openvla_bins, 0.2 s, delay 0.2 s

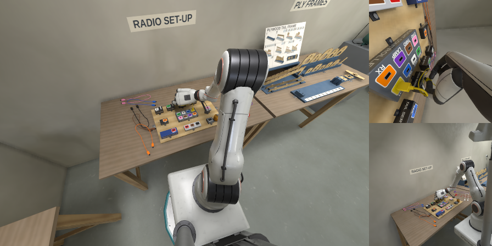R -39 -172 928, -28 -20 94, -95 20 -24, 0, tips 26 51 155, 26 80 157, 9 65 88, -15 61 79, -32 60 72. Base. Camera 715, 0 -58 -81

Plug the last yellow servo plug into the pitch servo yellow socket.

128 128 128 128 128 128 0 128 128 128 128 128 128 128 128 128 128 128 128 128 127 128 128 128 128
